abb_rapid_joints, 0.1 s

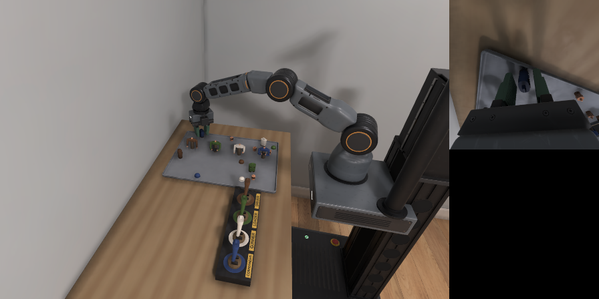R joints 12 60 52 0 68 42, 661 -125 29, 0 0 -100, -81 -59 0, 33. Torso joints 475. Base. Camera 361 884 683, 15 -80 -58, -98 -21 3
MoveAbsJ [11.8,60.5,52.0,0.1,67.7,42.2], vmax, fine, tool0;
g_MoveTo 33.3;
Set_torso [474.9];
Set_base [0.0,0.0,0.0];

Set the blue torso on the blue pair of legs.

g_MoveTo 0.3;
Set_base [0.1,0.0,0.0];
